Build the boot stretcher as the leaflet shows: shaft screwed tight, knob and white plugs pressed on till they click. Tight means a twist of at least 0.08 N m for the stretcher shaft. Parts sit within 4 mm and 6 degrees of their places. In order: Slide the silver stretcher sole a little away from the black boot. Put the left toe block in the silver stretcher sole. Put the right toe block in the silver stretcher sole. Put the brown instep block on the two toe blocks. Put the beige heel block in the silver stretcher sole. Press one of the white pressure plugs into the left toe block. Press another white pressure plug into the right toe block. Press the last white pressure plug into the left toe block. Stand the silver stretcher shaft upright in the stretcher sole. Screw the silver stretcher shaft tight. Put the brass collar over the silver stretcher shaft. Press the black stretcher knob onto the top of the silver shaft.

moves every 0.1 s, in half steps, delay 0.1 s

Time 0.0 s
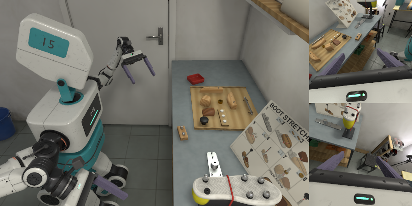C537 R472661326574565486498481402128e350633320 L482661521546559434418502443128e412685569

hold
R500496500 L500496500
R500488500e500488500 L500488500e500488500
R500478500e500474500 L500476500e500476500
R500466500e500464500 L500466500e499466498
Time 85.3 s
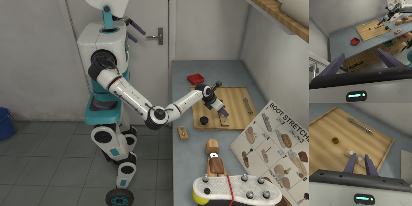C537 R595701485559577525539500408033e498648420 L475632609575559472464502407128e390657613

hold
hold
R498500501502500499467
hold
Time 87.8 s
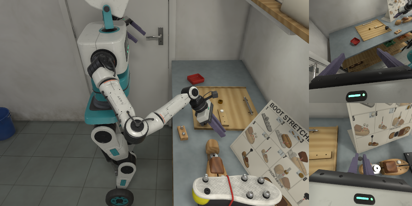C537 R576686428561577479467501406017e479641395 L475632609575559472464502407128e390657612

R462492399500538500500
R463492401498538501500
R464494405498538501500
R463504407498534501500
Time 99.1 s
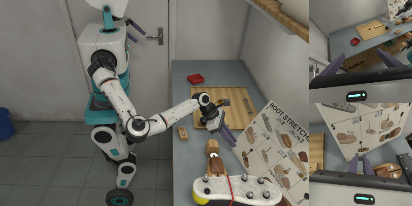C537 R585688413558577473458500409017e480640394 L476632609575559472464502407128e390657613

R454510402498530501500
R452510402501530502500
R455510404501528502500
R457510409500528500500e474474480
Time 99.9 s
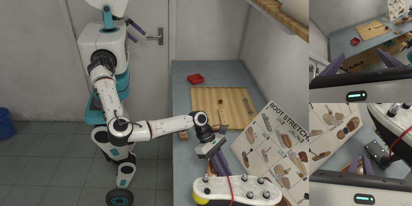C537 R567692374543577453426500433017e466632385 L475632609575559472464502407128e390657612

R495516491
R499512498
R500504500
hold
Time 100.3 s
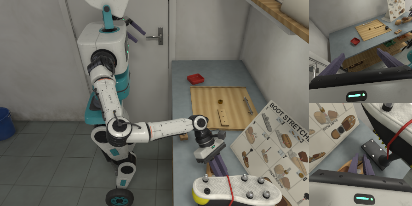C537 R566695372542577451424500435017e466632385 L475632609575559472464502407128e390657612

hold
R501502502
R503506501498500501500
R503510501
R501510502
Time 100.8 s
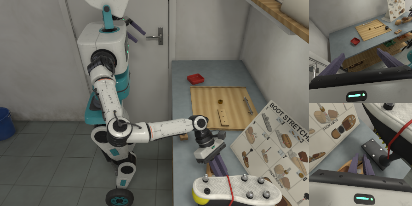C537 R566695372542577451424500435017e466633385 L475632609575559472464502407128e390657612

R500510500
R500510500
R501512502
R501514502
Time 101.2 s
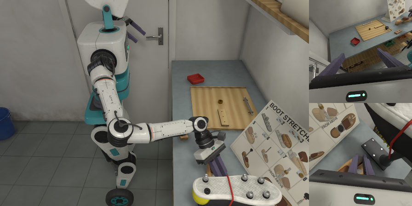C537 R566697372541576450424499435017e466634385 L475632609575559472464502407128e390657612

R501518502
R501520502
R501520502
hold
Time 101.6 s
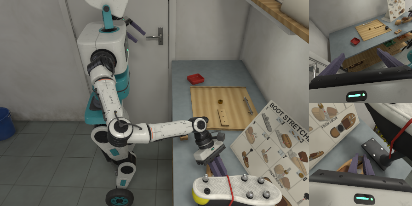C537 R566698372542576450424499435017e466634386 L475632610575559472464502407128e390657612

hold
R501512502
R501510502503500501514
R501510502503500501508
hold
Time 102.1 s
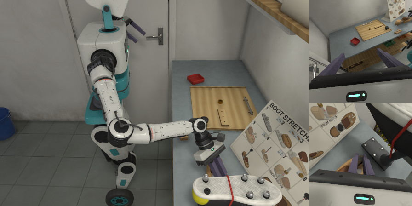C537 R566698372542576450424499435019e467634386 L475632609575559472464502407128e390657612

hold
hold
hold
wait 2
R499490503
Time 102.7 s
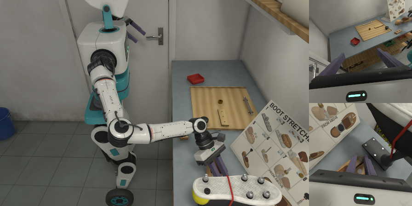C537 R566699372542576451424500435025e467634386 L475632609575559472464502407128e390657612

R503472508503500501500
R512450517511508500500
R516444533520518501500
R515444543526524501500
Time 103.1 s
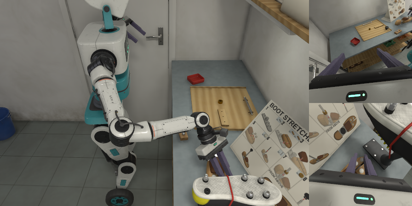C537 R568691375540579453421503438025e468633386 L475632609575559472464502407128e390657612

R510450552528528501500
R490464561528528501500
R470484570526526501500
R453502576526526501500
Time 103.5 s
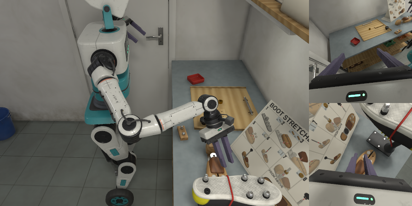C537 R567682387531588464411513457025e475634389 L476632609575559472464502407128e390657612

R444512575524524502500
R451512560518518502500
R466510542513512502500
R482506521
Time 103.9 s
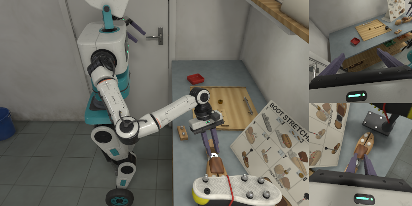C537 R557684402525593473405518474025e473635389 L475632609575559472464502407128e390657612

R494504506503502501500
hold
hold
B500500501
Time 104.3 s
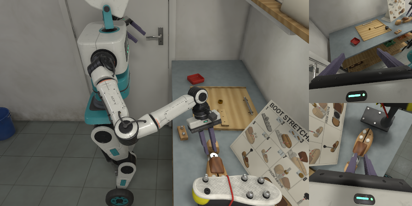C537 R556684403525594475405518476025e472636389 L476632609575559472464502407128e390657612

B502500507
B506500519
R503500501 B511500533
L501500502 B516501546
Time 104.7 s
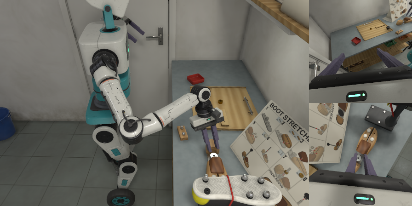C537 R561684408526594476406519472025e477636390 L473632611576559475467502406128e389657611

B519501557
R501500502 B521501565
R501500502 B523501571
R501500502 B524502574
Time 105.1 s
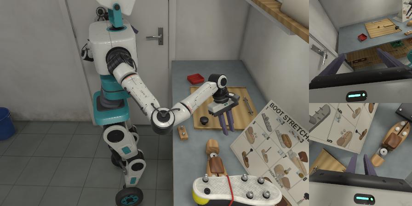C537 R587684435529594481412518456025e504636401 L463632619580559489485502401128e381657605

L500502500 B524502574
L498502501 B523502571
B522501565
B519501557
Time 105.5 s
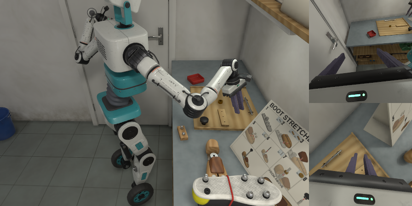C537 R610684474533594487424518438025e538636423 L450632626580559506507502400128e372657594

B515501547
R499498498 L500500500 B511501535
B507500521
R499500496 L502500499 B503500508
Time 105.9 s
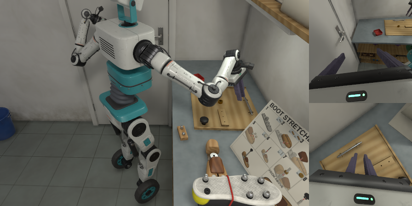C537 R620684499534594492433518428025e557636441 L441632629579559517520502402128e368657586

hold
R499500498
L500500500
hold
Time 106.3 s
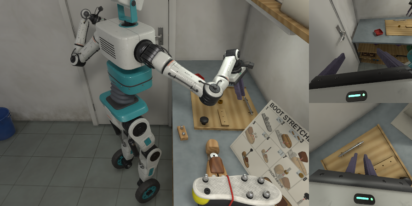C537 R620684500534594492433518428025e558636443 L441632629579559517520502402128e368657586

hold
hold
R503502503503504503500
R508504506508510506500
R512506510514518510500
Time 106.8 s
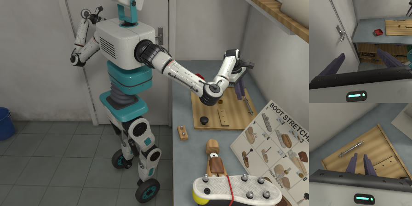C537 R620684500533594493432518429025e558636443 L441632629579559517520502402128e368657586

R517508513519522512500
R521508516522526513500
R521508518522526515505
R521508518522526515500
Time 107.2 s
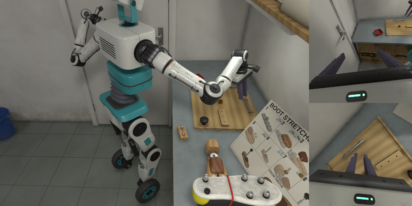C537 R624686503524597500420520443025e560638447 L441632629579559517520502402128e368657586

R523508517522526513500
R523510517522528513500
R521508518522528515500
R523508517522528515500
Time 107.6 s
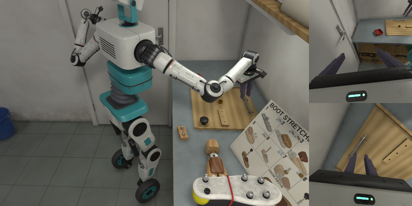C537 R629688507514598513408518464030e562640453 L441632629579559517520502402128e368657586

R524508519522526513500
R523506517522526513500
R523506517522526513503
R523506517522526513500
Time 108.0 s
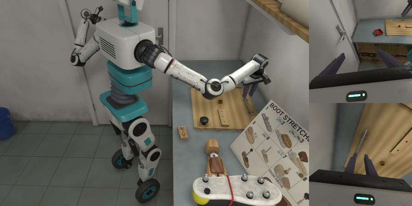C537 R633690510506596528402510486030e564640458 L441632629579559517520502402128e368657586

R521506516519524512500
R517504513514518510500
R512502509509514507503
R508500504505508502497
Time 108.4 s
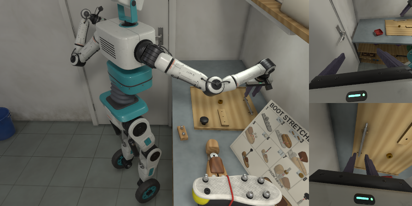C537 R638691514503592540400501504033e565639463 L441632629579559517520502402128e368657586

hold
hold
hold
hold
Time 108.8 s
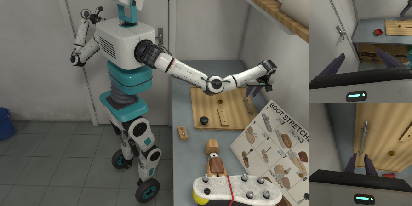C537 R639691514503591542400500507030e566639464 L441632629579559517520502402128e368657586

hold
R499516496
R498532494
R498542494500502500500
R498546494
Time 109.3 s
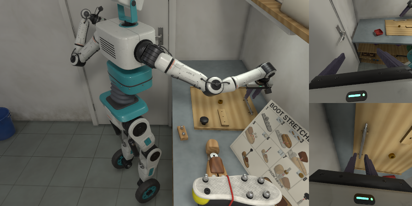C537 R639695514503591542400500507030e565640463 L441632629579559517520502402128e368657586

R498544494500502500500
R499538496
R499534498
R502528499
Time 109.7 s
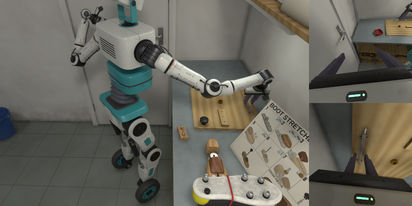C537 R638705513503591542400500508030e564643464 L441632629579559517520502402128e368657586

R500516500
hold
hold
R500500500500500500470
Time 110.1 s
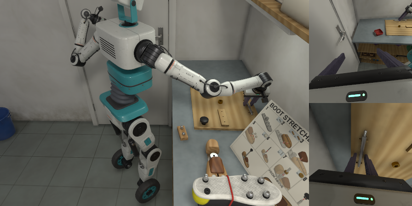C537 R638707513504591542400500508030e563644464 L441632629579559517520502402128e368657586

hold
hold
hold
hold
hold
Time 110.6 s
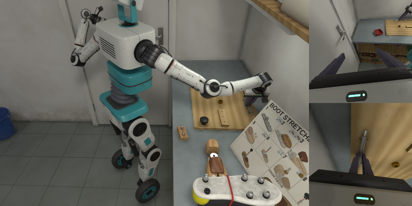C537 R638707513503591542400500508013e563644464 L441632629579559517520502402128e368657586

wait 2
R503484501
R501464502
R501440504
R501424508
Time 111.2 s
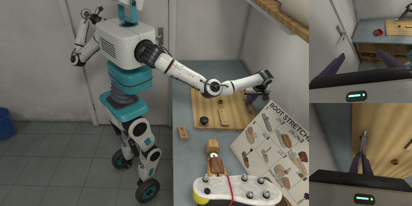C537 R638703513504591542400500508013e564643464 L441632629579559517520502402128e368657586

R498410511
R490408514e508482497
R462420513
R435438515
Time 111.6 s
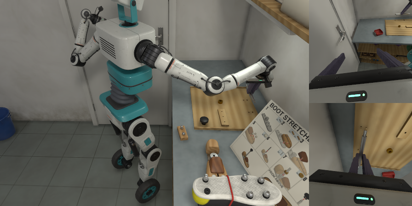C537 R637684515504591542400500509013e565639462 L441632629579559517520502402128e368657586

R419462510
R416478509
R432490505
R455496503
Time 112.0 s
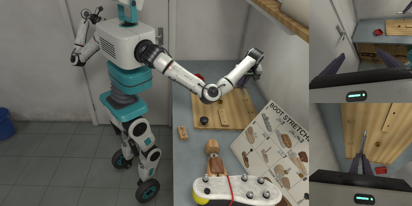C537 R620676517505591542400501509013e560642451 L441632629579559517520502402128e368657586

R475498502
hold
hold
hold
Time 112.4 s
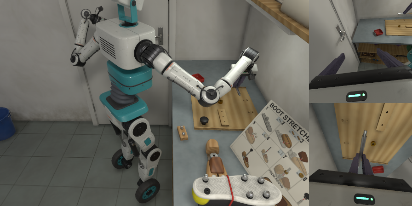C537 R616676518504591542400500508013e557643448 L441632629579559517520502402128e368657586

B500500499
B498500493
B495500483
B492500470
B489500458
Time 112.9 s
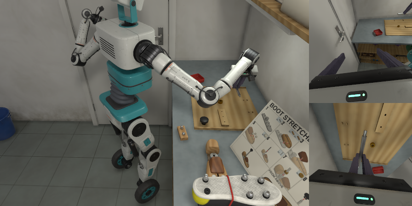C537 R615676514504591542401500511013e555643445 L443632629579559515518502402128e369657587

R501500496 L502500499 B486501448
B484501440
B482501432
B481501427
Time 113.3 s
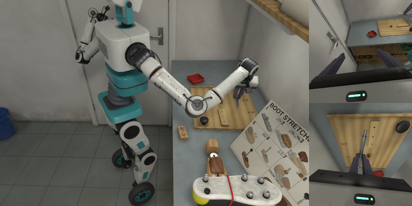C537 R607676486511591541403500526013e537643427 L454632626580559503503502400128e374657596

B480502424
R498498501 L500500500 B480502424
B480501425
B481501428
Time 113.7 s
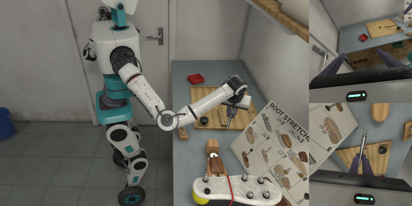C537 R587676447520591537412500547013e506643406 L470632619579559485480502402128e385657608

B483501433
B485501441
L499500503 B487501450
B489501461
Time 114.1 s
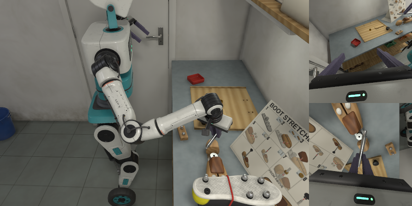C537 R562676418527591533423500564013e474643394 L483632609574559469461502408128e397657615

R501498502 B492500473
B496500485
R503500503 L499500503
hold
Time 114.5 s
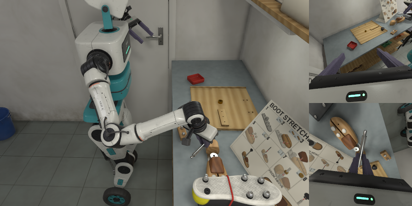C537 R549676407530591530429500570013e460643391 L487632604571559463453502412128e403657618

hold
R499498498
hold
hold
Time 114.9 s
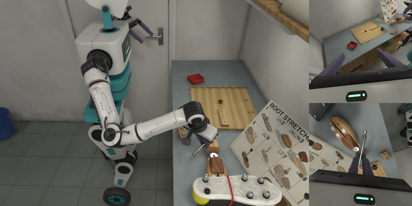C537 R550676407530591530429500570013e460643391 L487632605571559463453502412128e403657618

hold
R500498500495496498500
R502498499492490494500
R504496499487484492500
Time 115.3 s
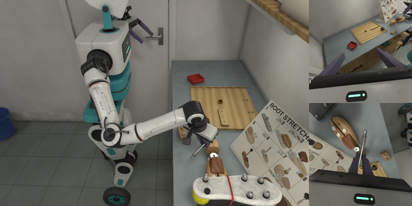C537 R550676407530591528427503569013e460643391 L487632605571559463453502412128e403657618

R504496501481480490500
R504496501477476489500
R506496500477474489500
R508492499476474487500
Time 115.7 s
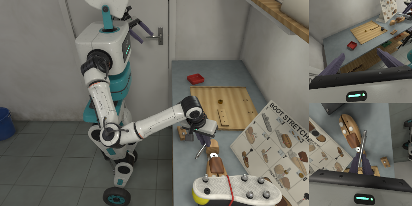C537 R551675407533592520418517555013e459642390 L487632605571559463453502412128e403657618

R506494498476474487500
R506494500476474487500
R506494500478474487500
R506494500476474487500
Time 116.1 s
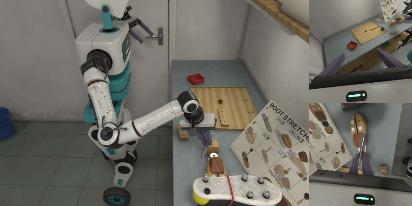C537 R552674407539591511412534533013e458641389 L487632605571559463453502412128e403657618

R506494500476474487500
R508494499476476487500
R508494499476476487500
R507494502476474487500
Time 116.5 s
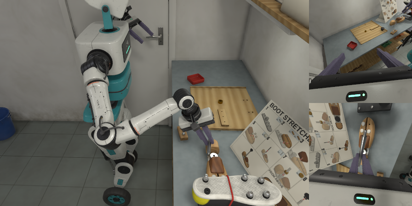C537 R554673406547588503412546509013e455640387 L487632605571559463453502412128e403657618

R507496502476474487500
R507496502476474487500
R507496502479474488500
R509496501478474487500
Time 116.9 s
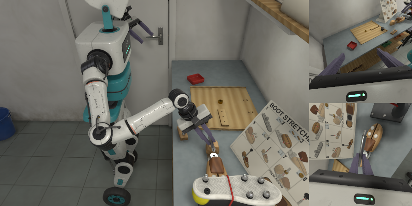C537 R556673407555584497417554483013e451638386 L487632605571559463453502412128e403657618

R507498502476474487500
R507498502476474487500
R507498502476474487500
R508500504476476487500
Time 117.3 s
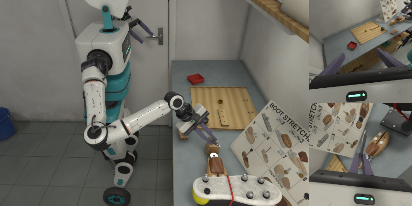C537 R558672407563577495429556457013e447636384 L487632605571559463453502412128e403657618

R508500504476476487500
R508502504476474487500
R507502502476474487500
R508502504476474487500
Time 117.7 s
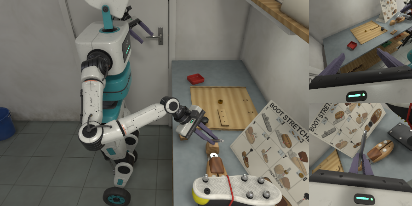C537 R559673408572570494444552435013e443634382 L487632605571559463453502412128e403657618

R508502504476474487500
R506504504476474487500
R506504504476474487500
R506504506476474487500
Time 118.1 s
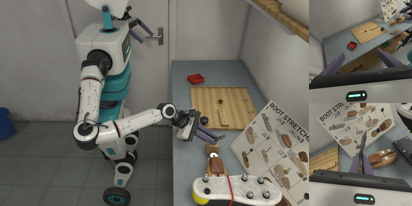C537 R561674409579561497464543417013e439631381 L487632605571559463453502412128e403657618

R508506504476476487500
R506506504478476487500
R504506505477474489500
R504504505476474487500
